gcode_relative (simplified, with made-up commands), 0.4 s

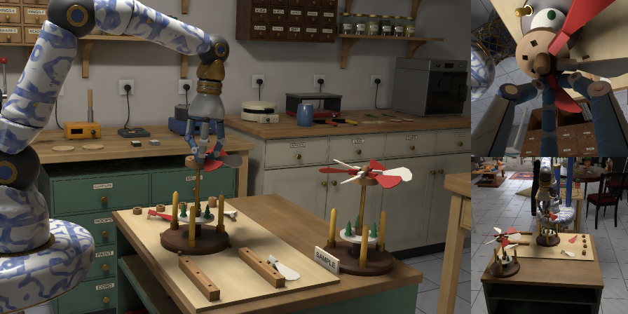R 477 -25 238, -12 -7 -99, 60 -80 -2, 6, tips 0 -7 146, 15 10 146, -8 3 146. Base. Camera 0 -1167 519, 43 87 -22, 90 -44 4

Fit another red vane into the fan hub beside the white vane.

G91 G1 X0.0 Y0.0 Z0.0 A0.0 B0.0 C0.0 S20.8
M100 (thumb) 0.0 -11.8 0.9
M100 (index) 7.4 4.1 0.7
M100 (middle) -8.3 5.4 0.8
